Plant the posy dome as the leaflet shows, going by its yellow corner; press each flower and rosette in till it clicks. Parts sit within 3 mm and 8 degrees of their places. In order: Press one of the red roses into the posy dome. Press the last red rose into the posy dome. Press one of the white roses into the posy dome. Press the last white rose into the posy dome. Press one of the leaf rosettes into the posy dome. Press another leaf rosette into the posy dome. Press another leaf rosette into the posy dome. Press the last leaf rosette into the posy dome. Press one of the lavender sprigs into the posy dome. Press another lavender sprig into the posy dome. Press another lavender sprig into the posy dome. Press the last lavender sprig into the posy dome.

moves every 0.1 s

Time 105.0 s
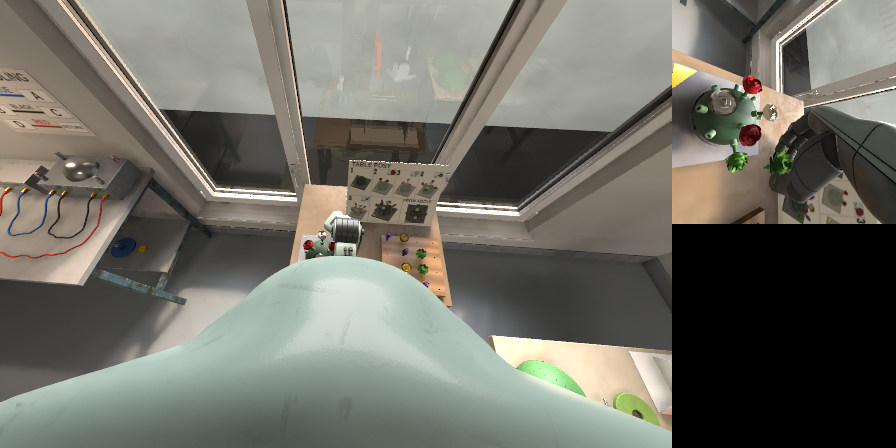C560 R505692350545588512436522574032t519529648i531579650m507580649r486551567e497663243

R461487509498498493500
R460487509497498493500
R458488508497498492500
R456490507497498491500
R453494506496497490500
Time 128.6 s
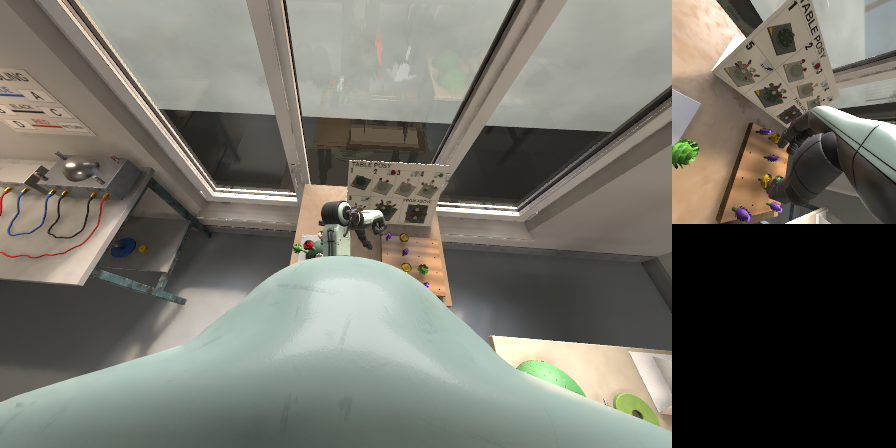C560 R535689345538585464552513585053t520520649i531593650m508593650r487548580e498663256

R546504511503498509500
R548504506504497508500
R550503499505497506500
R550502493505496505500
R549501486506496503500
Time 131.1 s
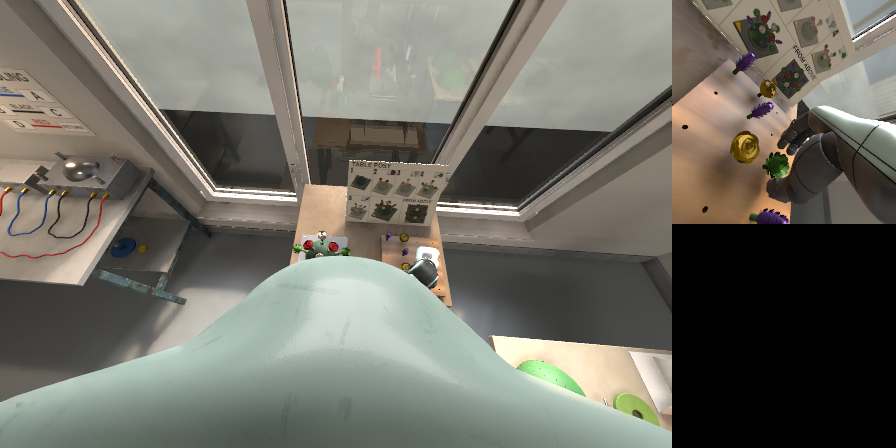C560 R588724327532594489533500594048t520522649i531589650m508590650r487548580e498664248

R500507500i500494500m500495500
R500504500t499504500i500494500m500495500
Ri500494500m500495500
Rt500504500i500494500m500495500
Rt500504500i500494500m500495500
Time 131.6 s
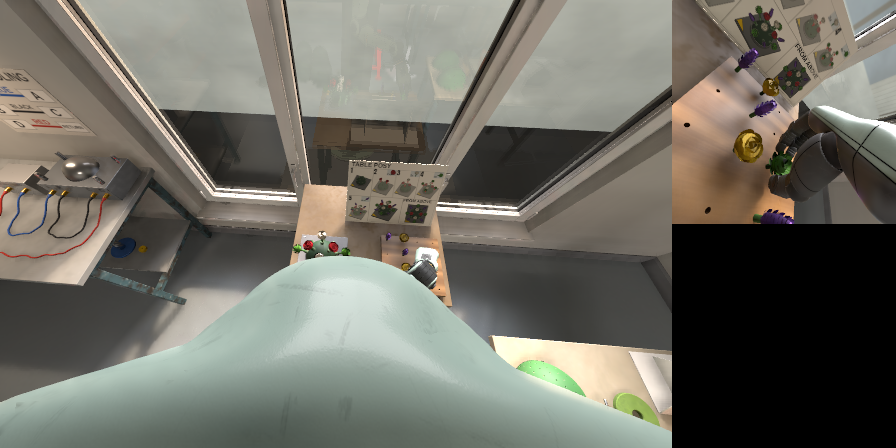C560 R588725327533594489533500594036t519527649i531581650m508583650r487548580e498664249

Rt500499500i499499500m500495500
Rt501506499i499496499m500498499
Rt502520495i498491497m499493497r500501497
R499499499t503532491i498485496m499489495r500500496
R500496500
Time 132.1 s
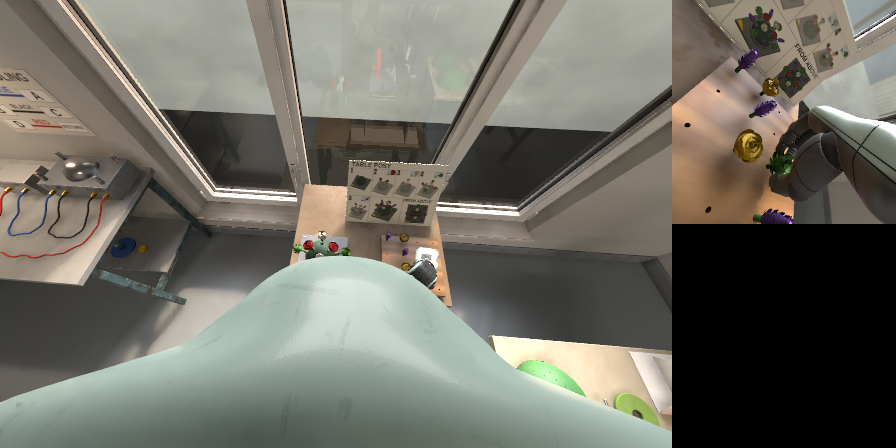C560 R588725327533594489533500594032t520529648i531580650m508581649r487549576e498664248

R500492500t502530491i498484495m500487495r500500497
R500489500t502530491i498483495m500486495r500500497
R500485500t502531491r500500497
R500482500t503532490i498483495r500501497
R500482500m499485495r500501497
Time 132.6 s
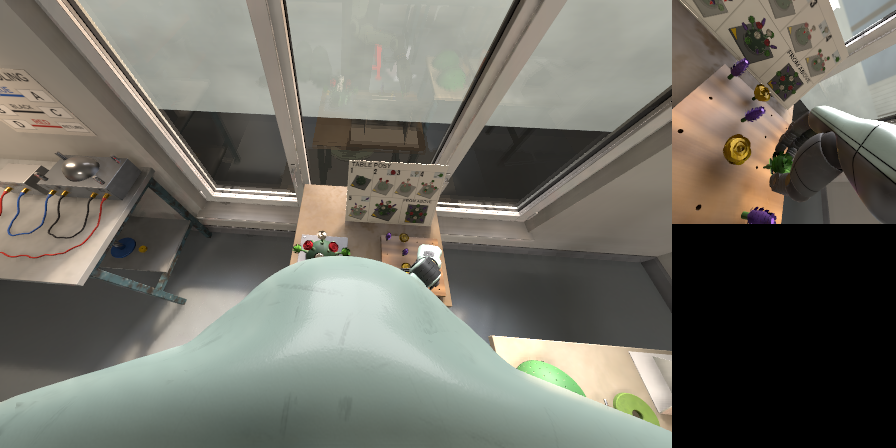C560 R588717327533594489533499594032t519529648i531580650m508581649r487549572e497664248

R500486500i498483495r500501497
R500492500r500501497
hold
hold
Rr500502498
R500499500
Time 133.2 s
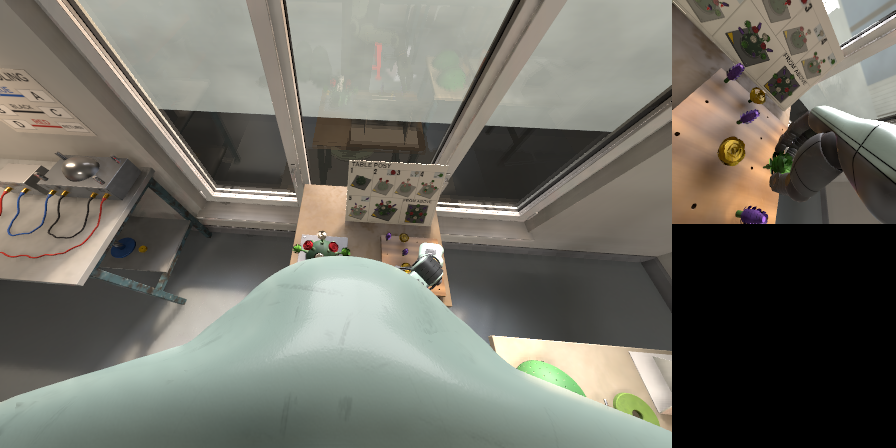C560 R588714327533594489533500594032t519529648i532580650m508581649r486551568e498664248

R498493501499500501500
R495486503498499501500
R488483508495497503500
R480484513492495505500
R470488519490493507500t504534489i497482494
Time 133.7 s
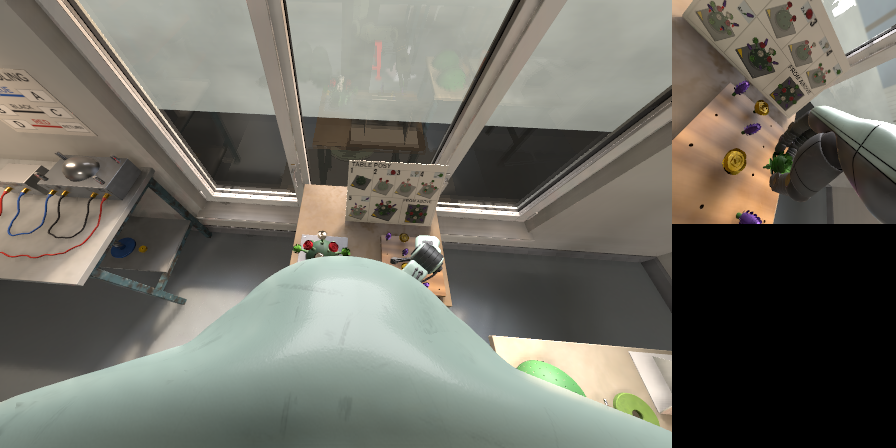C560 R581707331528594482527510596032t519529648i532579650m508581649r486552567e500664251

R462493524488492508500
R459497527487492509500
R457500527487492509500
R457502528488491509500
R457504528489491510500
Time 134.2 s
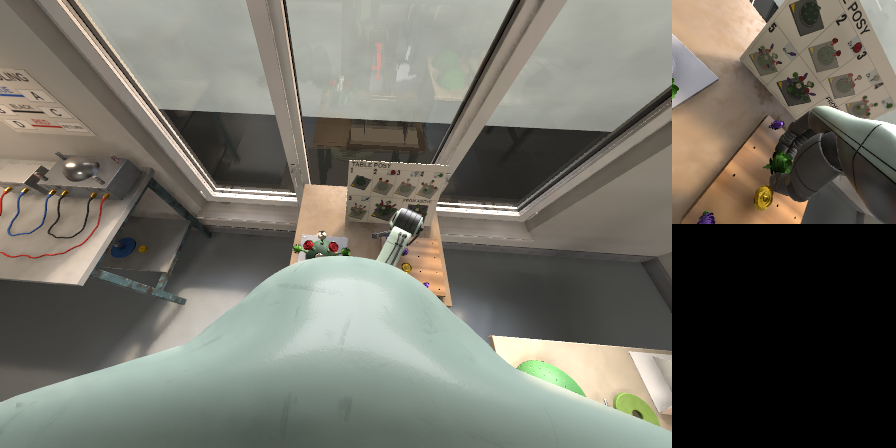C560 R557706345518591463508536593032t519529648i531579650m508581649r486552567e507662263

R457505528489491510500
R457505528489490510500
R457506529489490510500
R457506528490490509500
R456506527490490509500
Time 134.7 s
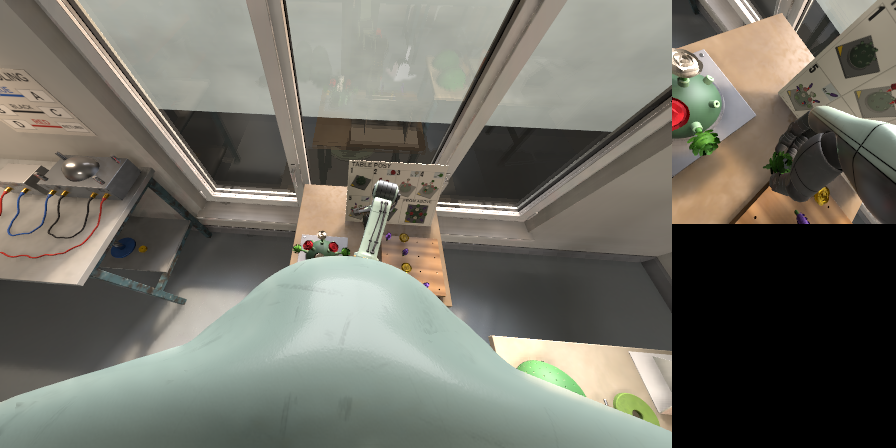C560 R533709360512584447484554582032t519529648i531579650m508581649r486552567e510657283

R456506526490490509500
R456506526491489508500
R456505525492489508500
R456504522492490508500
R459503519493491507500
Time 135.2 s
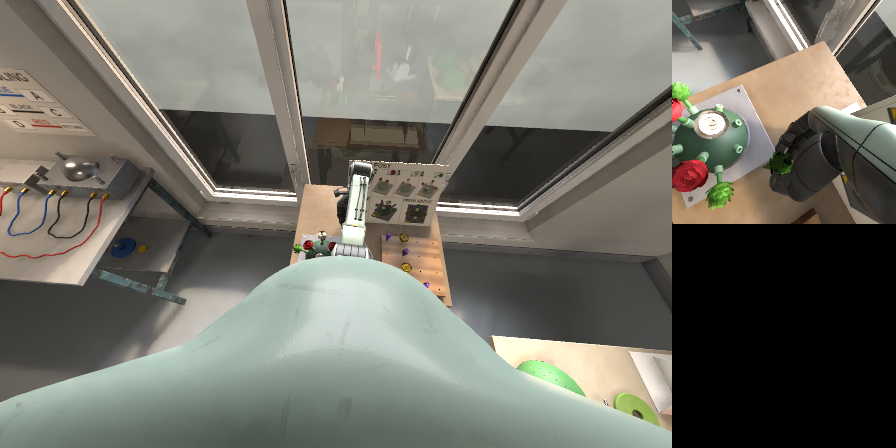C560 R508712372513574434460565565032t519529648i531579650m508581649r486552567e507646305

R462502516494491506500
R464502513494492506500
R467502511495493505500
R469502507496494505500
R470502502496494504500
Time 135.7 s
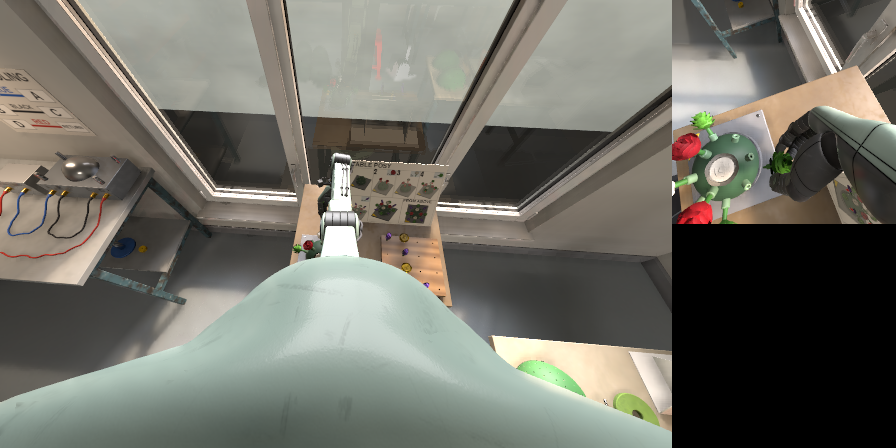C560 R491712377516568428446567551032t519529648i531579650m508580649r486552567e500632323

R478503497498496503500
R487505494
R495504494
R499501498
hold
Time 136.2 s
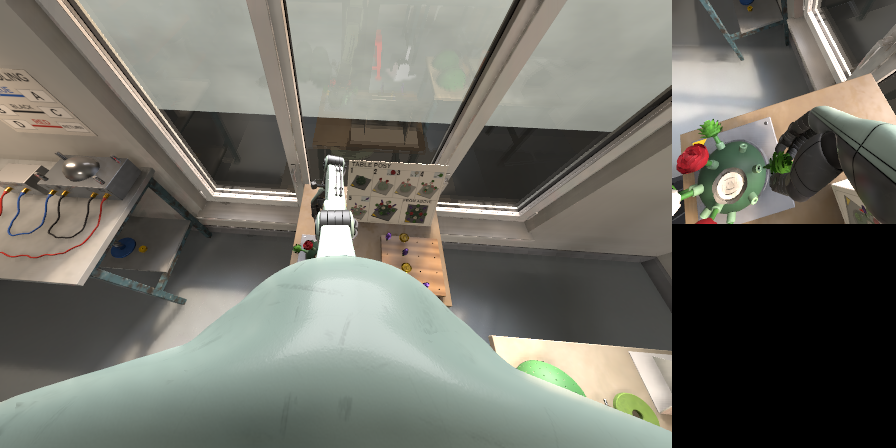C560 R484714376517567428442566548032t519529648i531579650m508580649r486552567e497631324

hold
hold
R500501498
R500502495
R500502495
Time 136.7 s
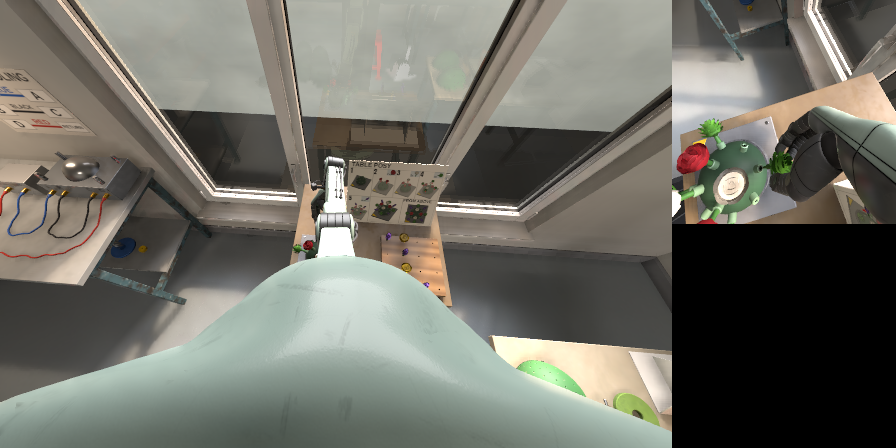C560 R484715374517567428442566548032t519529648i531579650m508580649r486552567e497632322

R500502496
R499503496
R499503495
R500503495
R500503495
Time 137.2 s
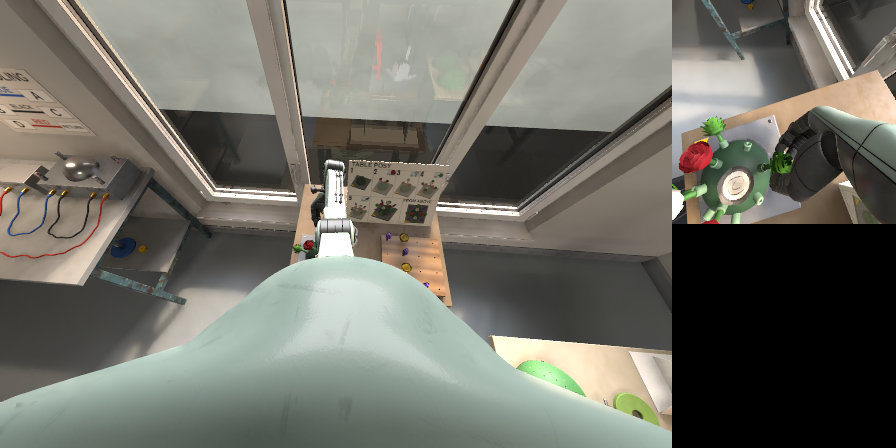C560 R484716372517567428442566548032t519529648i531579650m508580649r486552567e497635319

R500503495
R500503495
R499503496
R500503496
R500500500
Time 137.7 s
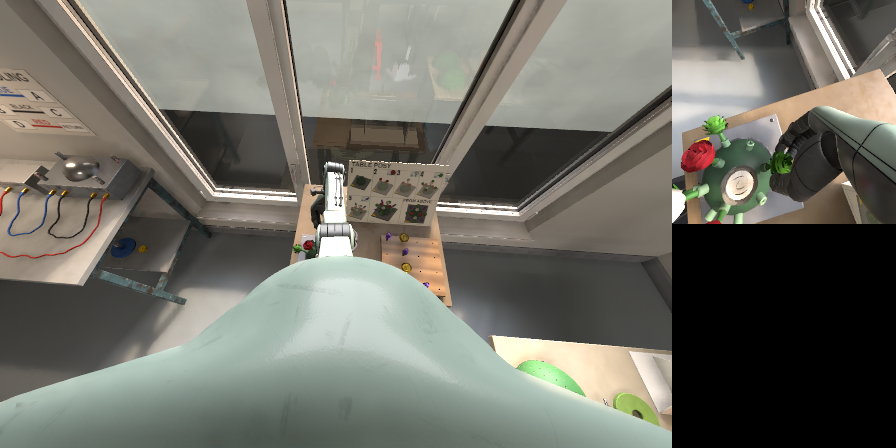C560 R484717371517567428442566548032t519529648i531579650m508580649r486552567e497637317

hold
hold
hold
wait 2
R501501500500499500500t503526493i498487496m500489496
Rt501509498i499495499m500496499
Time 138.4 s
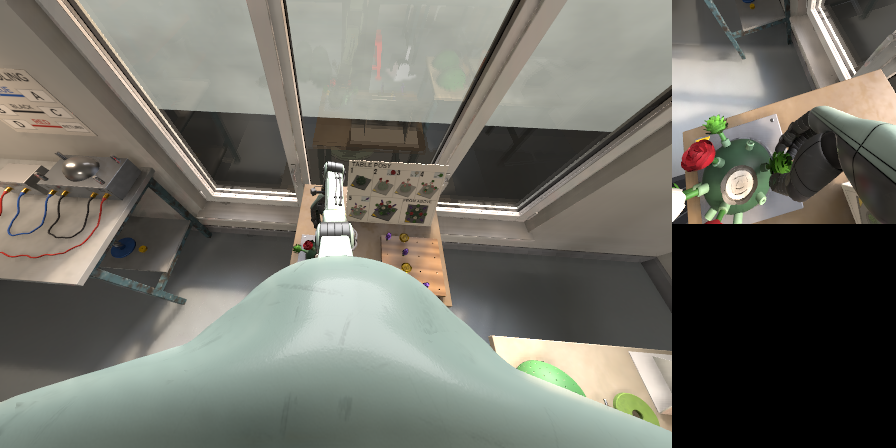C560 R484717371518567428442566547032t519529649i531579650m508580649r486552567e497637318

Rt499500500i500501500m500501500
Rt499499500
R501500500i500501500m500501500
R501499501t500500499i500501500m500501500
R501496506t500498500i500503500m500503500
R503492512t500494500i499508500m500507500r500498504
R506489516501500501500t500492500i499512499m500510500r500498506
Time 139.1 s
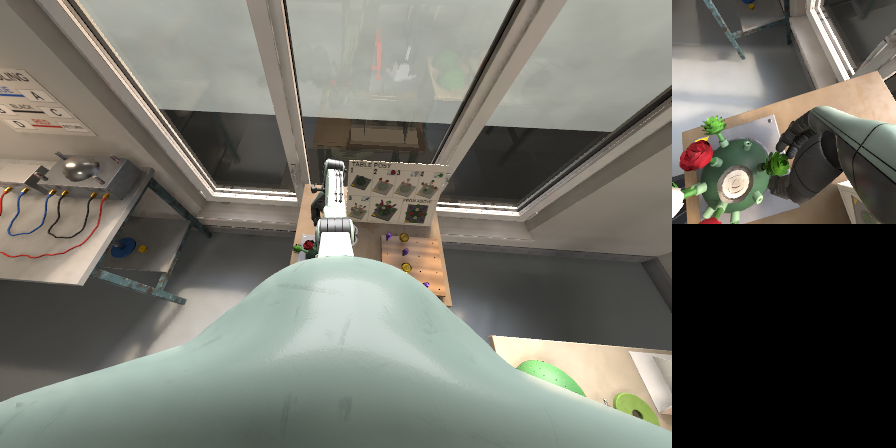C560 R485715373518567428442566547041t519525649i531585650m508585650r487552568e497634321

R510488516503500502500t500495500i499508500m500507500r500499506
R517487513506500503500i500503500r500499507
R523487508509500504500r500499506
R529489501511500505500r500498505
R533492495512501505500r500499503
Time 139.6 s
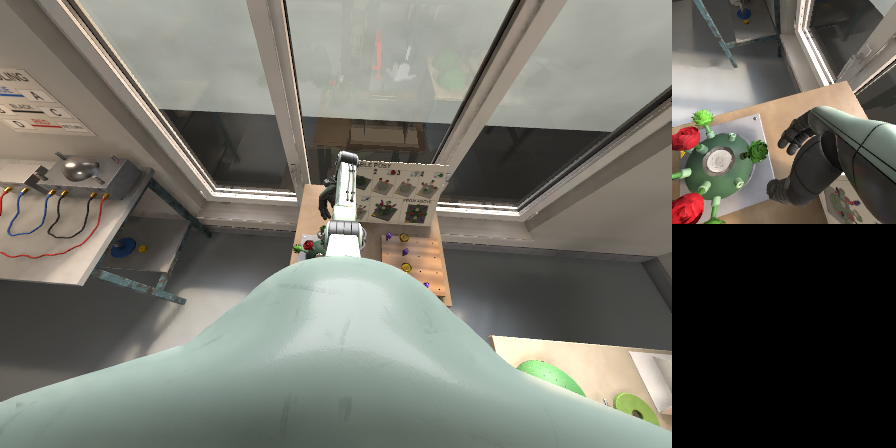C560 R495709380513577438438555556054t519519649i531592650m508592650r487549578e503638316

R535494490512501505500t501504500i500497500m500497500
R537495485513500505500t501505500i500495500m500495500
R540496482514500504500i500495500
R543497478514500503500t500504500i500495500m500495500
R545498475515500502500t500504500i500495500m500495500
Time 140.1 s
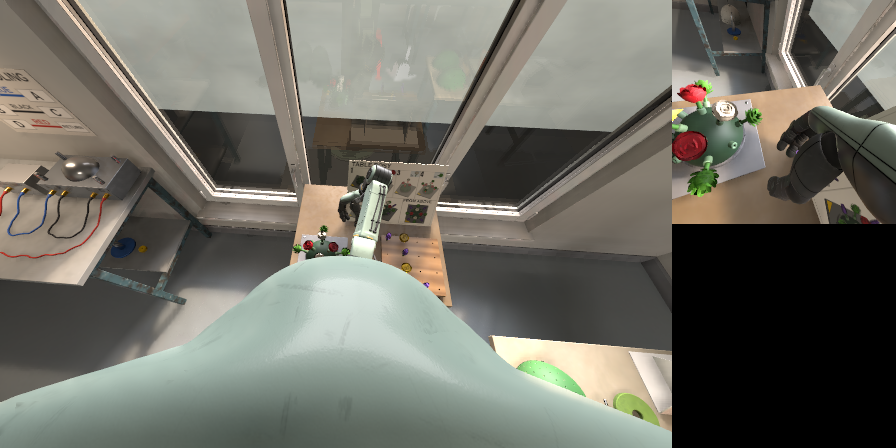C560 R516706373505592461435533568043t520524649i531587650m508587650r487549579e512651295

R545499474516499500500
R545499474516499499500t500504500
R545500474515498497500i500498500m500499500
R545502474514497495500t500509498i499495499m500495499r500500497
R544503474514496494500t500501500i500499500m501500500r500500501
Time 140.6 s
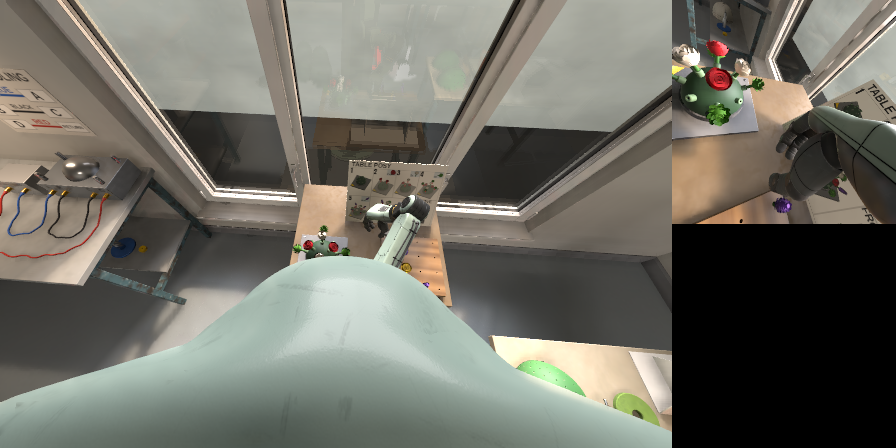C560 R541706360509599492433512573032t520530648i531581650m508582650r487549579e515659274

R544504475514496494500i500501500m500501500r500500501
R545506476514495493500
R544507478514495492500
R539510481512495493500
R532512484509495494500
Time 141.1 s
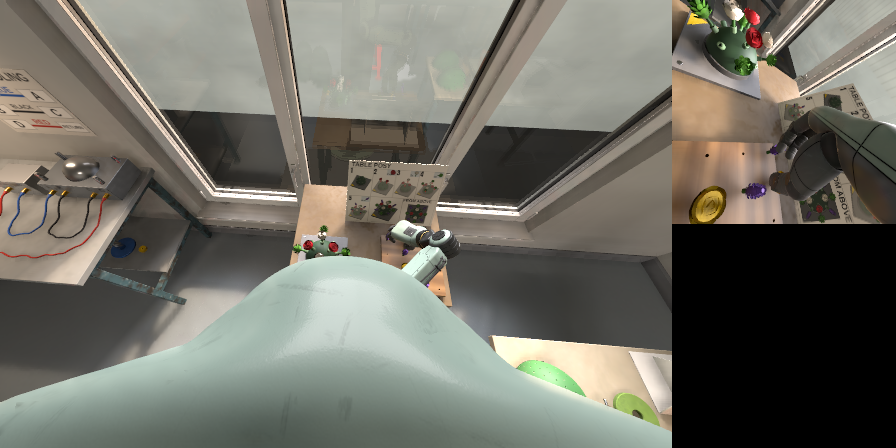C560 R564709349519597518428501569033t520530649i531582650m508583650r487549580e515661264

R522513490505497496500
R512512495
R505507498500500499500
hold
hold
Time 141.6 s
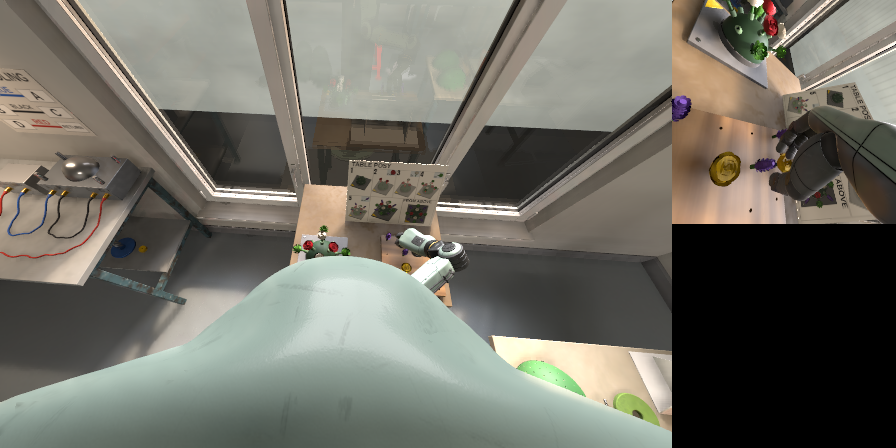C560 R573714345523594526425500567034t520530649i531582650m508583650r487549580e517661263

R499500500
R498504499500501499500
R498509498
R499512499
R500514499t500501500i500499500m500499500
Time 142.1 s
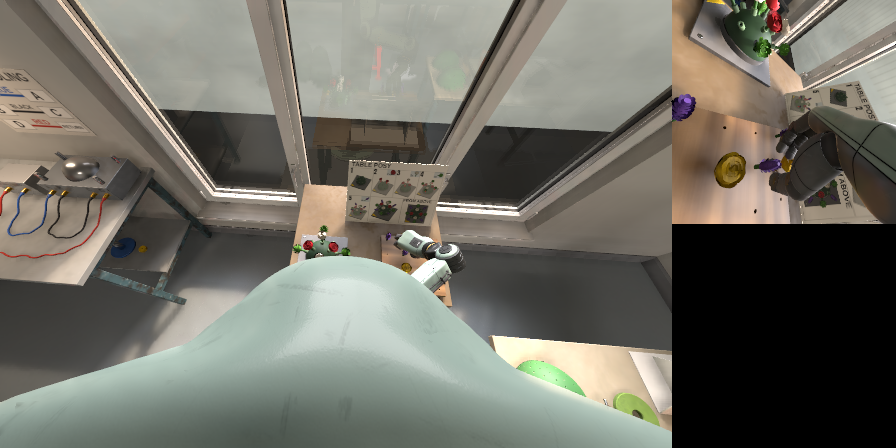C560 R572718345524594525426501567034t520530649i531582650m508583650r487549580e516661262

R500513500t500505500i500495500m500496500
R500511500
R499507500t500504500i500495500m500496500
R499504500t500504500i500495500m500496500
Ri500495500m500496500
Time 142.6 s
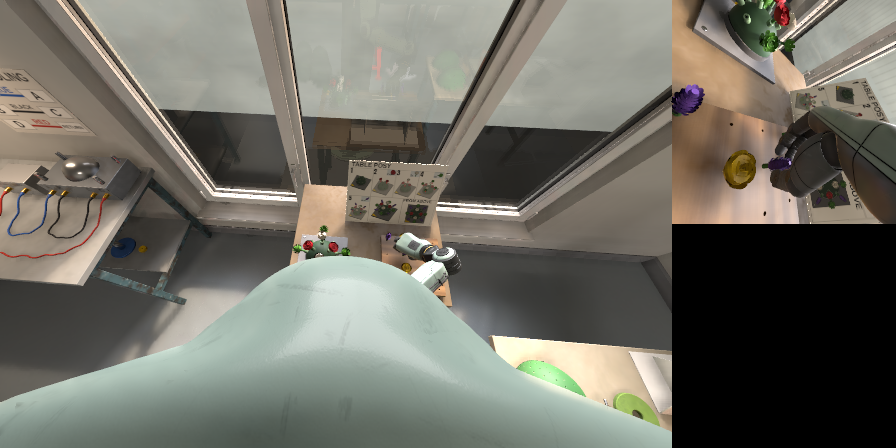C560 R572723345524594525426501567023t520535649i531576650m508578650r487549580e516661262

Rt500504500i500495500m500496500
Rt500504500i500495500m500495500
Rt500499500i500500499
Ri500501500m500498500
Rt501514496i499493498m500496498r500500498
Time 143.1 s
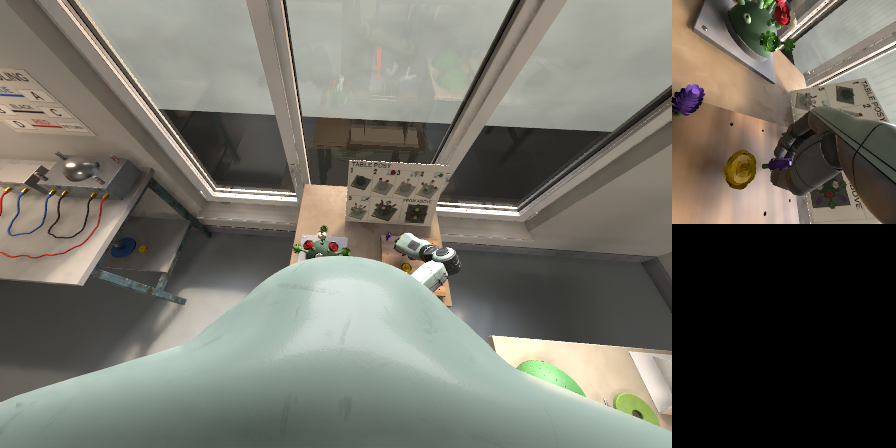C560 R572723345524594525426501567018t520535649i531573650m508572650r487549580e516661262

R500498500t502527491i498487496m500491495r500500496
R500496500t502523493i498488497m500492496
R500493500t502522493i498488496m499491496r500500496
R500489500t503523493m499490496r500500497
R501485500t503523492r500500497
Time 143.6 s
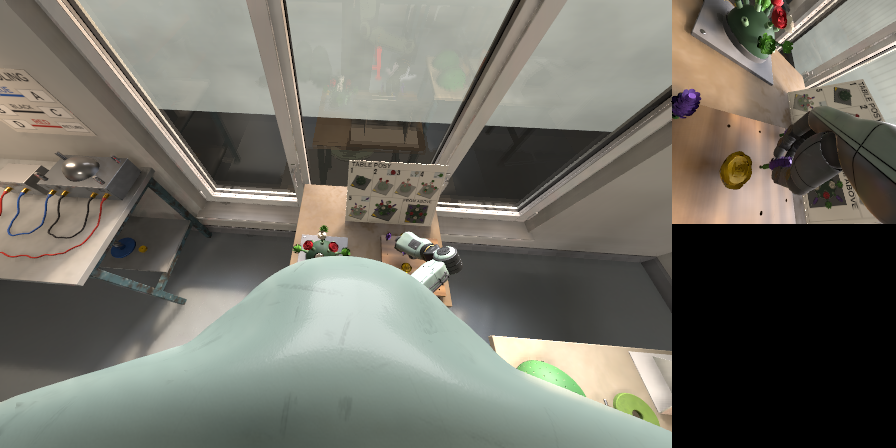C560 R572720345524594525426501567014t519539648i531572650m508572649r487549574e516661262

R500482500r500501497
R500482500t503523491i497487495r500501497
R500486500
R500492500t503526490i497485494m499488494r500501497
Rr500501497
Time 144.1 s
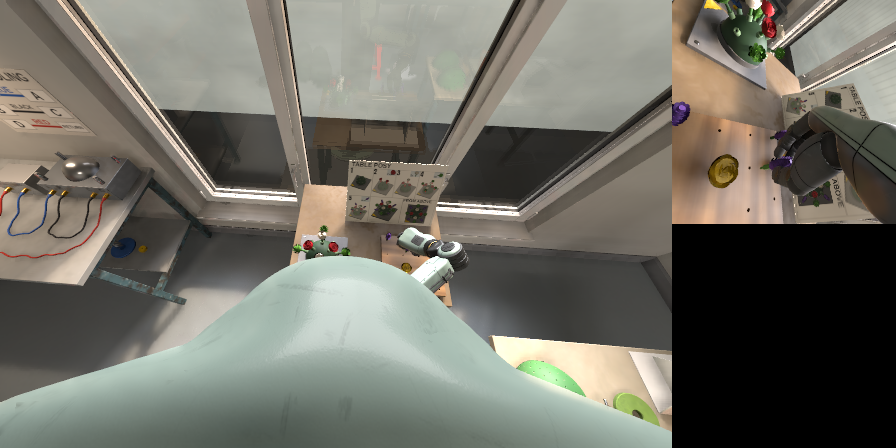C560 R572712345524594525426501567013t519540648i531572650m508572649r487550570e516661262

Rt504527490
Rt504528490m500488495r500501498
R500499500t504529489i497484494
R498493501499500501500m500487494
R496486502497500503500t504530488
